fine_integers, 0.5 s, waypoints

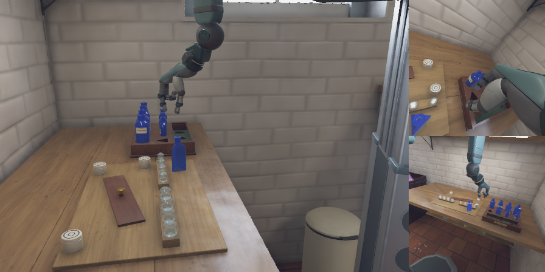R 518 -62 965, 4 11 -99, 95 -32 0, 18, tips 15 24 125, 15 69 126, 7 44 74. Camera 145 840 1159, 28 -92 -28, -96 -29 0
51791,-6151,96503,-24993,-17918,-1446,1767,1469,2384,12475,1507,6939,12551,660,4363,7417

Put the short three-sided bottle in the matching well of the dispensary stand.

47459,801,95562,-21662,-23341,612,1766,1486,2392,12477,1450,7003,12588,657,4365,7429
